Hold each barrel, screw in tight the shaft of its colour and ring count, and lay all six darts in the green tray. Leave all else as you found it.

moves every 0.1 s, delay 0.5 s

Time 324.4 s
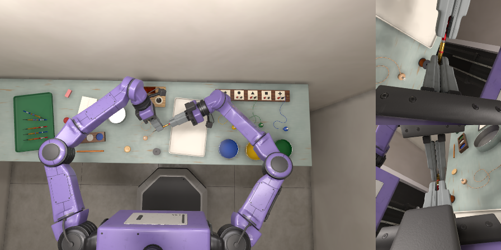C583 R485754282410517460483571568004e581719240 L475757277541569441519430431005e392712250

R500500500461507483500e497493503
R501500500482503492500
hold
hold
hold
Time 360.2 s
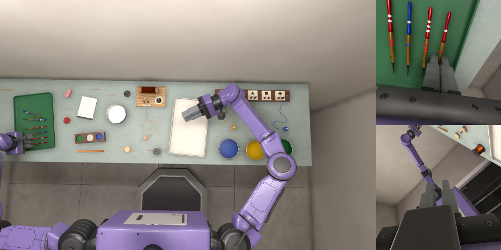C583 R498751288410517460535583456016e582713240 L320792260502600501514500401005e344711184

L500495499
L500488499
L500476500
L501466500
L500458500
L500455500500500500527
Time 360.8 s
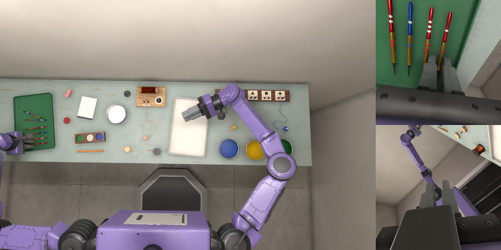C583 R498751288410517460535583456016e582713240 L320792261502600500514499401012e344711185

L500453500
L500455500
L500462500
L500472500
L500485500
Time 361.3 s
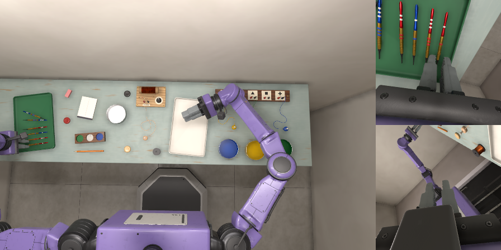C583 R498751288410517460535583456016e582713240 L320780260501600500514500401012e344711181

L500494500
hold
hold
hold
hold
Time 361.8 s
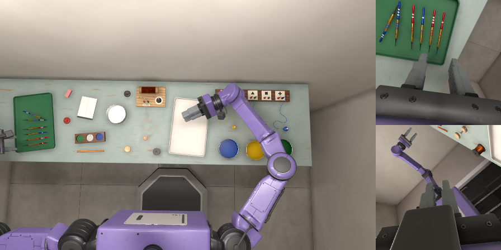C583 R498751288410517460535583456016e582713240 L320762260501600500514500401039e344711180

hold
hold
hold
hold
hold
